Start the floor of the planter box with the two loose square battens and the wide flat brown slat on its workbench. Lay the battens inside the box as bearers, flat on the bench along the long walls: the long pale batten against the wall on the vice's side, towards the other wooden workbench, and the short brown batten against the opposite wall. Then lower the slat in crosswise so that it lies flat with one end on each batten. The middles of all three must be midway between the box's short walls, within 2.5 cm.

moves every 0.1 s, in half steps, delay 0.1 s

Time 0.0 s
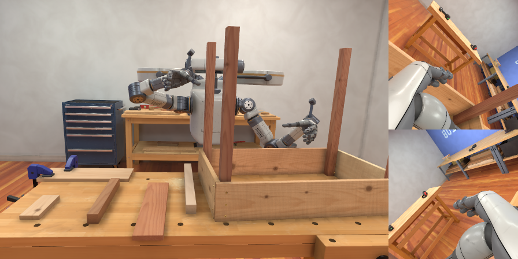C512 R491504498543527414412492454096t515488623i521606624m504606625r487607622l472604602e433521562 L607551513408508461461491592096t515512623i521394624m504394625r487393622l472396602e612592594

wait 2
Li501500500r500511501l500502501
Li502500500m501500500r500542494l502524507
Li502500500m502500500r502563467l506554496
Lr503549448l507560468
Ll505537455
Lr501503481l501510466
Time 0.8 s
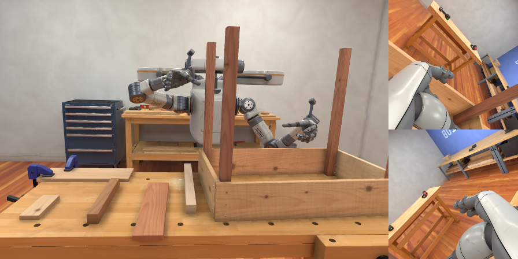C512 R491504498543527414412492454096t515488623i521606624m504606625r487607622l472604602e433521562 L607551513408508461461491592096t515512623i523395624m506394625r489457589l477452596e612592594

Ll500500486
Lr500500498l500498495
Lr500499496l500499497
Ri501500500r500489501l500498501
Ri502500500m501500500r500458494l502476507 Lr500500498
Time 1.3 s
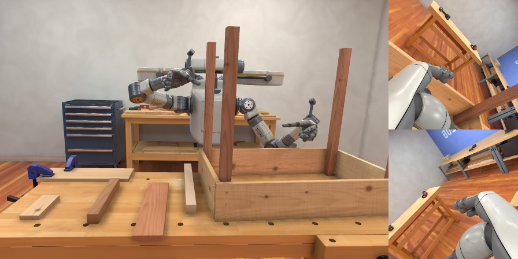C512 R491504498543527414412492454096t515488623i521606624m504606625r487607622l472604602e433521562 L607551513408508461461491592096t515512623i523394624m506394625r490460569l478461561e612592594

Ri502500500m502500500r502437467l506446496 Lr500500499
Rm502500500r503451448l507440468
Rl505463455
Rl501490466
Rl500500486
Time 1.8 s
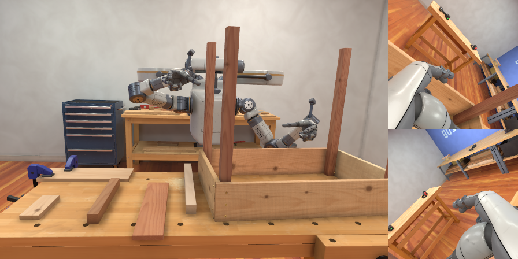C512 R491504498543527414412492454096t515488623i523606624m506606625r490540574l479538576e433521562 L607551513408508461461491592096t515512623i523394624m506394625r490460566l478461560e612592594

Rt500501500i500499500m500499500r500501495l500501494
R493522502510502501500t500512501i500485501m500488500
R481556507525506501500r500500497
R476578511533510502500t500514501i501487500m500488500
R474584511535510502500t500512500i501489500m500488500
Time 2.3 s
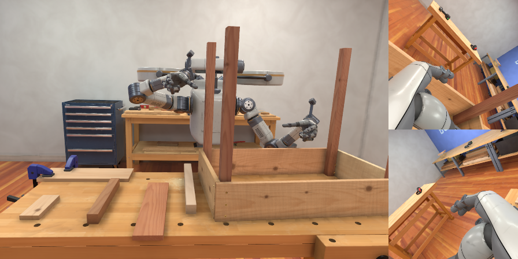C512 R489510499541535416411495455082t515497624i523593625m506597625r490540566l479539560e432522563 L607551513408508461461491592096t515512623i523394624m506394625r490460566l478461560e612592594

R474582509535510502500t500513500i500488500m500488500e492512506
R472584510537510503500t500511500i500495500m500488500e491510508
R474584511537510503500t500504500i500496500m500495500
R476586510537508503500t500503500m500496500
R481584509537508503500t500503500i500496500r500500499l500500499
